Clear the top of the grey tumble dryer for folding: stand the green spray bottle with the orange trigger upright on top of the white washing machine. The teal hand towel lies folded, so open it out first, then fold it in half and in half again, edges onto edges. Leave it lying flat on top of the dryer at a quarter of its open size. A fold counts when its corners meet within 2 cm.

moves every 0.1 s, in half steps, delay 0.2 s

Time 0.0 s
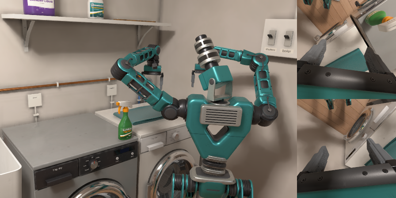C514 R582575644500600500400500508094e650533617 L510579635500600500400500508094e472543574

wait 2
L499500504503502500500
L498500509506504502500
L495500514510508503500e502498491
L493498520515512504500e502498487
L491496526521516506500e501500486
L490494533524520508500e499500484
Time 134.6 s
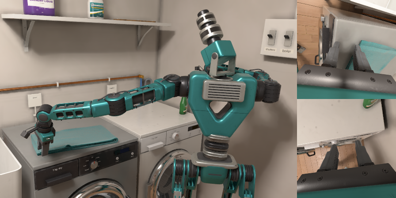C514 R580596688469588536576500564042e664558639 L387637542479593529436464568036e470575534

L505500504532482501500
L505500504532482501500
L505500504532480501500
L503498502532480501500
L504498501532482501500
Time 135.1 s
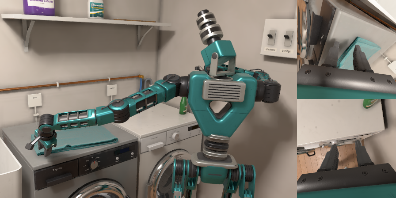C514 R580596688469588536576500564042e664558639 L388638543471581552427447542036e475581530

L504498501530484500500
L503500502517490500500
L502500501506496499500
hold
hold
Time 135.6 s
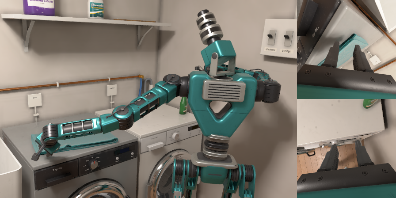C514 R580596688469588536576500564042e664558639 L389637543463567564423439519036e479587528

L494490521479508502500e505494494
L491478543459516505500
L489472554452520504500
L492474551453520503500
L491472553453520503500
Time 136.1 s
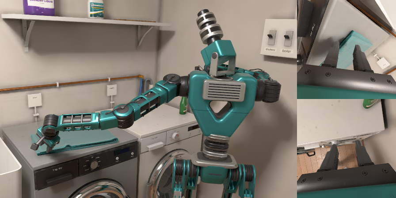C514 R580596689469588536576500564042e664558639 L388634549466578553426443536036e480585526

L489470552452518504500
L489472552452518504500
L489476552454518505500
L486482559457516508500e467460545
L484492568463510510500
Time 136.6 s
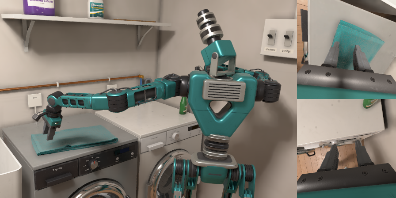C514 R580596688469588536576500564042e664558639 L385626563469593519437466570036e473569529

L480502577468506513500
L479510582470504517500
L478514586473502520500
L479514589473502520500
L480514587471502518500
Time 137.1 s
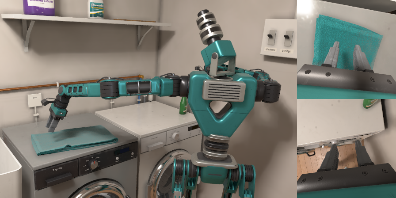C514 R580596688469588536576500564042e664558639 L380626584458590490446484583036e463561546

L480514587471502518500
L479512589473502520500
L481510583474502518500
L489506552483502512500
L497502518
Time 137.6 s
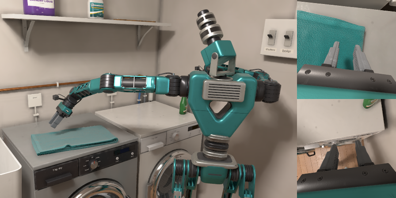C514 R580596688469588536576500564042e664558639 L374630608443576469449497586036e457561576

hold
hold
L492516511502504504491
L483532520504508508500
L480536523503510510500
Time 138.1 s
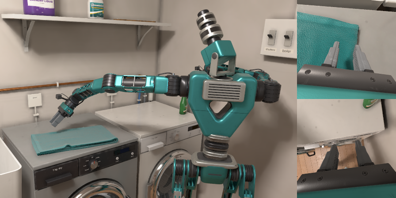C514 R580596689469588536576500564042e664558639 L373631612439572466450499587036e458563587

L482534521503508510500
L490530513504506505500
L496526505
L497522500
L500520500
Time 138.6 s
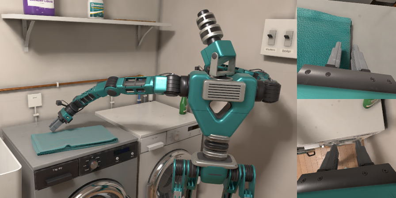C514 R580596689469588536576500564042e664558639 L369640617432568472456493590027e461569595

L500512500
L502504501
hold
L500500500500500500490
L500500500500500500490
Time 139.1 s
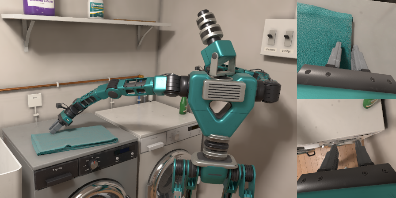C514 R580596688469588536576500564042e664558639 L369643617432568472456493590027e462572598

L500500500500500500490
L498500499500500500490
L498500499500500500492
L500500500500500500492
hold
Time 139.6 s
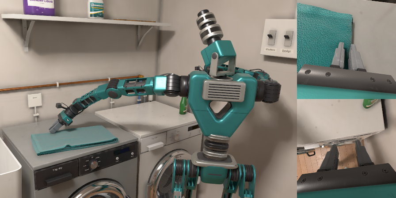C514 R580596688469588536576500564042e664558639 L369643617432568472456493590011e462572598

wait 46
L500500500
L500498500
L500484500
L500472500
L500478500
hold
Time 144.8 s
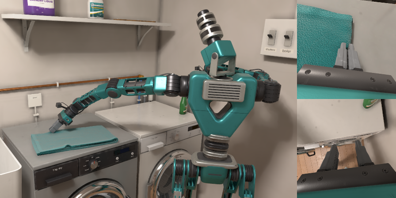C514 R580596689469588536576500564042e664558639 L369642617432568472457493590006e461571597

hold
hold
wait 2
L498500503
L492500507
L491500508
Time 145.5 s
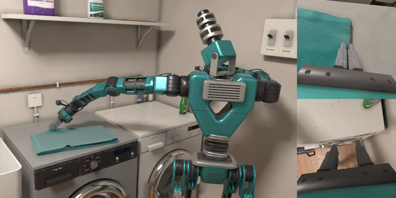C514 R580596688469588536576500564042e664558639 L369639617432568472456493590006e461569595

L491500508
hold
L499500502
hold
hold
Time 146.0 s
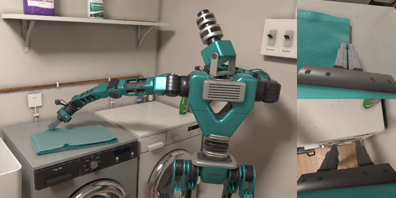C514 R580596688469588536576500564042e664558639 L367639619433568472456493590006e463572599

L495500504499500504500
L491502508497500508531
hold
hold
L498500499
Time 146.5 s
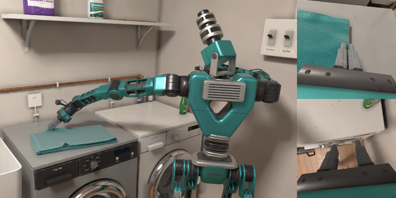C514 R580596688469588536576500564042e664558639 L366639620430566472457493590007e464575602

hold
hold
hold
hold
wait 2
L501496498
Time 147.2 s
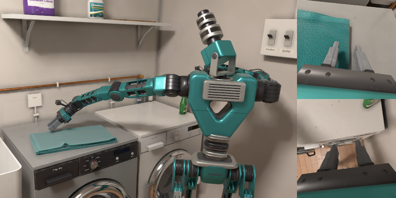C514 R580596688469588536576500564042e664558639 L366639620430566471457493590037e465577603

L506476499
L510454497501500498500
L517456470509498492500
L524468438516498485500
L526478415523496480500
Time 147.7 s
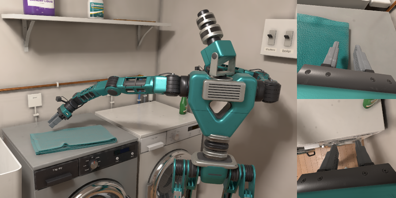C514 R580596689469588536576500564042e664558639 L368633619431567472456493590037e461569597

L527480408525496476500
L528480406526496475500
L529480404526496475500
L529482404525496474500
L528482406526494475500
